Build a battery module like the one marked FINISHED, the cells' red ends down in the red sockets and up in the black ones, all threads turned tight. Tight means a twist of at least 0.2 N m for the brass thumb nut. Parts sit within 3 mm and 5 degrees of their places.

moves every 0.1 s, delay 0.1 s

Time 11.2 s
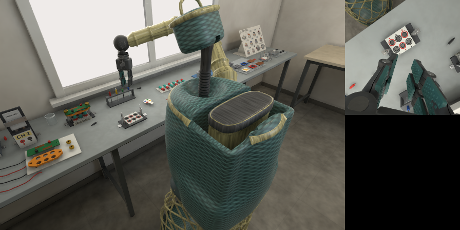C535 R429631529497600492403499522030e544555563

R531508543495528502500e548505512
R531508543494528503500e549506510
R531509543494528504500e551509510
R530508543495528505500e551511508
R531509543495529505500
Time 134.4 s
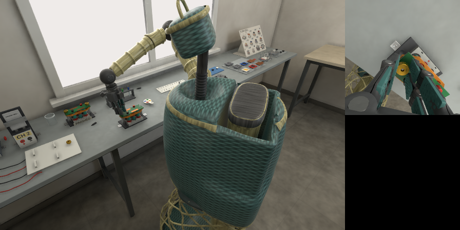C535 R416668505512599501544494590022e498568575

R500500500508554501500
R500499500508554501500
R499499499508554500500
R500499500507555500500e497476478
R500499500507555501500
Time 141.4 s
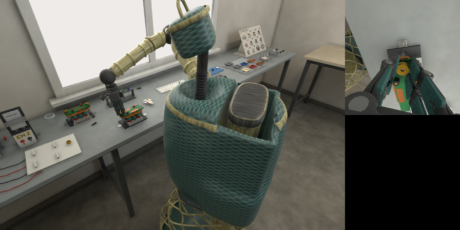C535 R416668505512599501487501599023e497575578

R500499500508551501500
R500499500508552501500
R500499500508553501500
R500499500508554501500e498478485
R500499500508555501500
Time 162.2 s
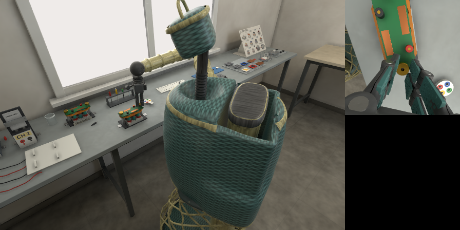C535 R443667527493600499489500599022e544608599

R500499500496550499500
R500499500496550499500
R500499500496550500500
R500499500496550500500
R500499500496550500500e502500500
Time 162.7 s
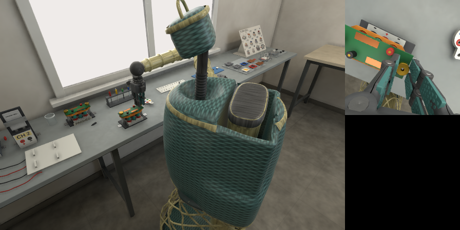C535 R443667527493600499574505567022e544607598

R500499500497550500500
R500500500497550500500
R500499500496550500500e503499500
R500499500497540500500
R500499500498521500500
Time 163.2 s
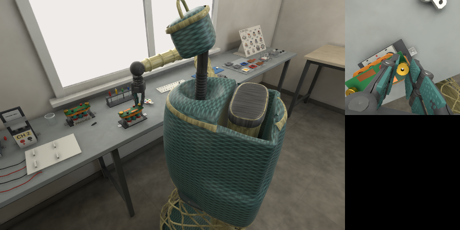C535 R443667527493600499597507479023e544606598

hold
hold
R500500500500500500510
R500500500500500500507
hold
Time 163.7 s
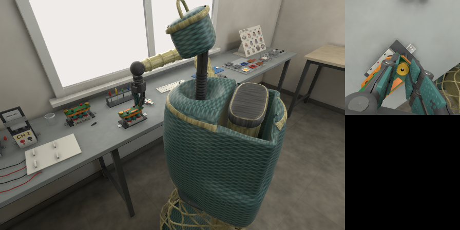C535 R443667527493600498592506461023e545606598

hold
R500499499501498500500
R499500498502481500500
R499501498503461501500
R499501499503452501500e500506501
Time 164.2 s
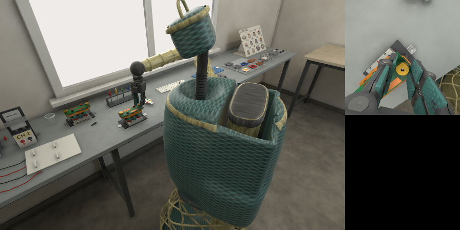C535 R443667527493600499598507480030e544605598

R500500500503449501500
R500500500504450501500
R501499500504450501500
R501499499504449501500e502504501
R500500499504450501500
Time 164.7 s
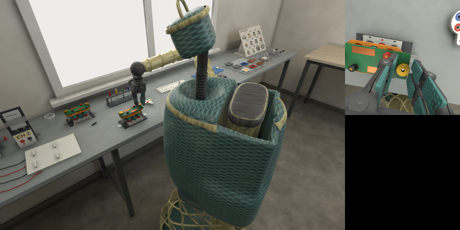C535 R443667527492600499579507561030e545607598

R500500500504450501500
R500500500504450501500e500504500
R500500499504450501500
R500500499504449501500
R500499500505450502500
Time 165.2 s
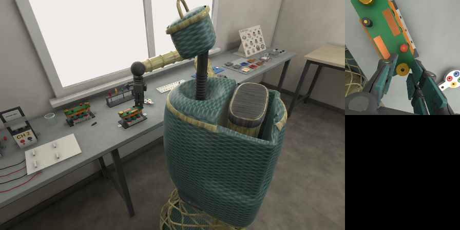C535 R443667527491600498496501600030e545609599

R500499500505450502500e502505501
R500500500505450501500
R500500500505450501500
R500500499505450501500
R500500499505450501500e501504501
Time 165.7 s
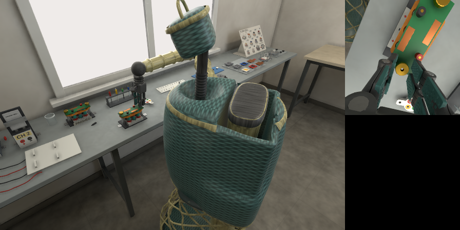C535 R443667527490599499412491546030e546610599

R500500500505450501500
R500500500505450501500
R500499499505450501500
R500499499505450501500e501504501
R500500500505450502500
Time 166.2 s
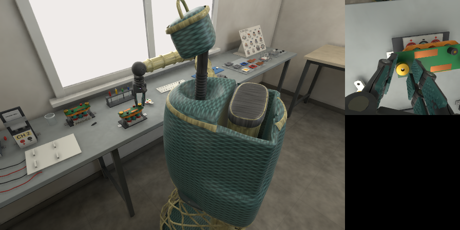C535 R443667527489599498408489463030e546611599

R500501500506449502500
R501500499506449501500
R500499499506450501500e501504501
R500500499506451502500
R500500500504464501500
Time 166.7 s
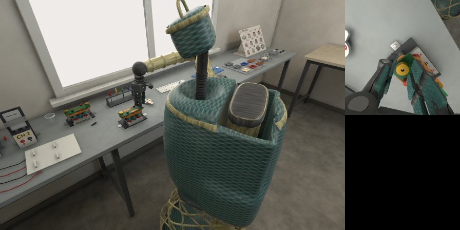C535 R443667527488599498478495403030e547613599

R500499500502483500500
hold
R500500499
R500500499500500500471
hold
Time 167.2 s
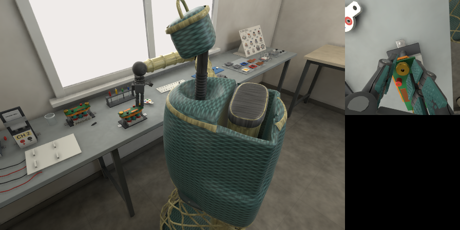C535 R443667527488599498511499401030e547613599

hold
hold
hold
R500500500499514500500
R500500500496534500500
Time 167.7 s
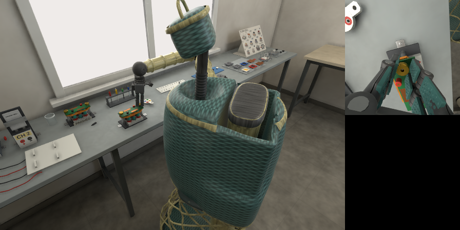C535 R443667527488599498508499400023e547613599

R500500500494546499500e501501500
R499500500493549499500
R499500500493550499500
R500500500494550500500
R500500500494550500500e502500500
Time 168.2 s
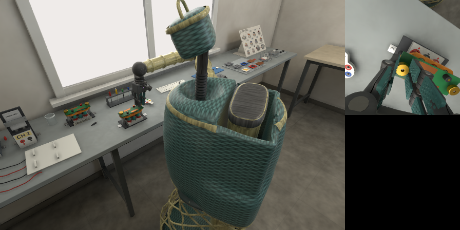C535 R443667527488599499430491430023e547612599

R500500500493550500500
R500500500493550500500
R500500500493550500500e503501500
R500500500494550499500
R500500500494550499500
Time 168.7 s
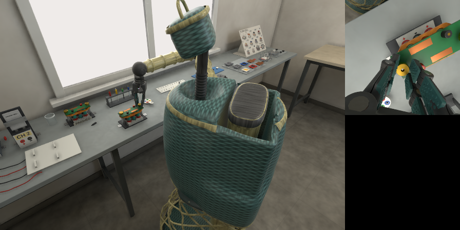C535 R443667527488599498402488517023e547611599

R500500500494549500500
R500500500494549500500e502501500
R500500500494550499500
R500500500493550499500
R500500499493550499500e501500500
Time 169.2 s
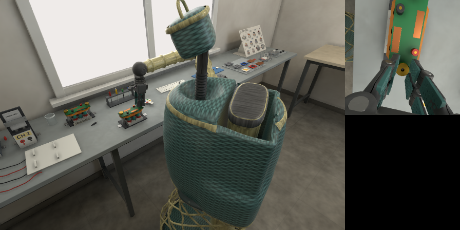C535 R443667527488599498456496590023e547611599

R500500499494550499500
R499500499494550499500
R499499499493550499500
R499499499493550499500e502500501
R499500499493550500500
